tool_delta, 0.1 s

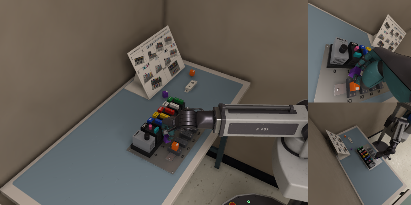R 76 1015 950, -3 100 1, -42 -2 91, 17, tips 15 32 121, 23 64 123, 6 65 123, -8 29 64, -17 31 56. Base. Camera 1142, 1 65 76, 100 -1 0

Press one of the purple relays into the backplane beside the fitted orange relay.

R467501495498498534485t501512496i499493498m500494498r500500499l501500501
